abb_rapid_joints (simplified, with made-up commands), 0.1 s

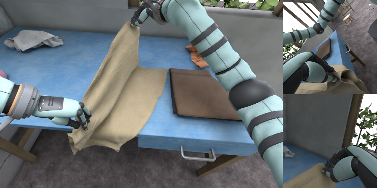R joints 81 38 -27 80 70 -70 75, 729 -66 1032, 24 63 -74, 96 -7 26, 0, tips 16 37 103, 18 48 106, 8 48 105. L joints 156 73 -145 135 -4 18 94, 394 97 931, 2 -17 -98, -14 97 -17, 0, tips 13 -35 106, 19 -44 106, 3 -41 106. Torso joints 142. Base. Head -9 34. Camera 219 -13 1245, 64 -12 -76, -14 -99 4
T_ROB_R: MoveAbsJ [81.4,37.9,-26.6,79.7,69.9,-69.5,74.8], v10, fine, tool0;
T_ROB_R: g_MoveTo 0.0;
T_ROB_R: Set_thumb [16.5,36.8,102.7];
T_ROB_R: Set_index [17.6,48.4,105.6];
T_ROB_R: Set_middle [7.7,47.6,105.0];
T_ROB_L: MoveAbsJ [155.8,73.5,-145.2,134.6,-4.4,17.6,94.1], v10, fine, tool0;
T_ROB_L: g_MoveTo 0.0;
T_ROB_L: Set_thumb [13.1,-34.9,105.7];
T_ROB_L: Set_index [18.6,-43.7,106.0];
T_ROB_L: Set_middle [3.0,-40.9,106.1];
Set_torso [141.6];
Set_base [0.0,0.0,0.0];
Set_head [-8.5,34.4];

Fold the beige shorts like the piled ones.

T_ROB_R: MoveAbsJ [85.6,34.8,-28.2,76.6,66.7,-69.1,74.5], v200, fine, tool0;
T_ROB_R: Set_thumb [19.3,70.9,79.1];
T_ROB_R: Set_index [15.7,21.2,90.2];
T_ROB_R: Set_middle [4.1,34.6,97.4];
T_ROB_L: MoveAbsJ [158.6,78.3,-147.3,133.6,-11.4,22.3,97.3], v200, fine, tool0;
T_ROB_L: Set_thumb [19.4,-80.8,76.1];
T_ROB_L: Set_index [13.5,-11.5,85.9];
T_ROB_L: Set_middle [5.1,-24.9,95.8];
Set_torso [140.5];
Set_base [0.0,0.1,0.0];
